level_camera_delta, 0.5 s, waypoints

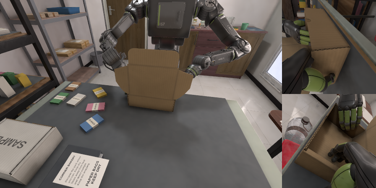R -35 407 534, -3 100 -1, 97 2 -24, 78, tips 14 -2 125, 21 95 125, 4 87 126, -12 96 121, -28 96 106. L 167 396 480, -15 67 -73, 98 1 -19, 4, tips 19 -48 121, 22 -67 125, 4 -68 125, -13 -69 121, -27 -69 109. Base. Camera 437, 0 61 79, 100 1 0

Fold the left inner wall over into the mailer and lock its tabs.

R458502484501504502504t500501500i500500500m499508500r500500500l500501500 L456498476495504500496t500478487i499514495m500508497r500504499l499501500 B500500500
